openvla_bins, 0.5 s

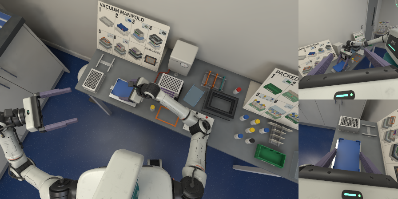R -137 -54 1122, -59 -5 81, 40 -88 24, 96. L -319 22 801, 93 -24 28, 33 88 -35, 128. Base. Camera 1136, 0 -27 -96

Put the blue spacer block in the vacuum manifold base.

128 131 142 124 129 126 171 128 128 128 128 128 128 255 128 128 128
